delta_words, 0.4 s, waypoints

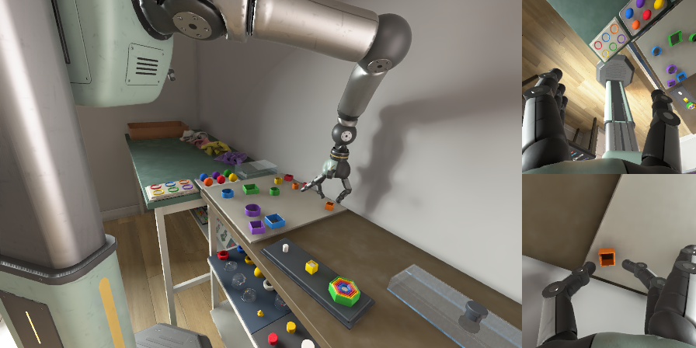R 269 376 766, -2 100 4, -89 -4 46, 39, tips 0 -29 144, 23 100 131, 0 27 146, -23 98 133. L -377 -6 885, 0 100 0, 97 0 -24, 126, tips 0 76 145, 23 -74 147, 0 -74 147, -23 -74 147. Camera 435, 2 36 93, 100 -4 0

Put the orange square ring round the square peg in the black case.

R right 2 down 30 near 1 cw 1 close 1t500500500i500503497m500500500r500505495 L right 0 tipaway 0
